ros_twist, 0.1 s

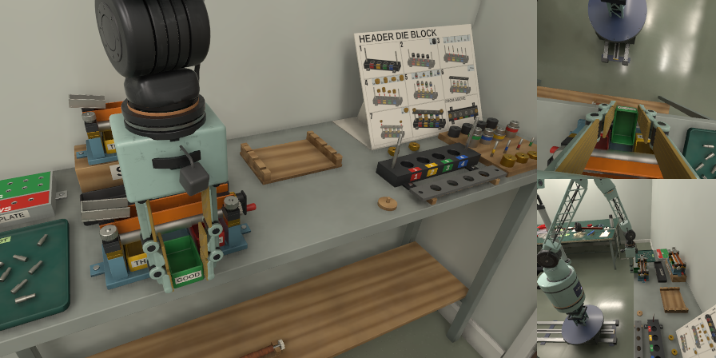R 630 160 53, 0 0 -100, 0 100 0, 49. Base. Camera 235 219 472, 75 -36 -56, -42 -91 3

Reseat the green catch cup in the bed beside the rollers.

twist: {linear: {x: 0.086, y: 0.005, z: 0.003}, angular: {x: 0.00, y: 0.00, z: 0.00}}
gripper: {position: 0.044}
cmd_vel: {linear: {x: 0.000, y: 0.000}, angular: {z: 0.00}}
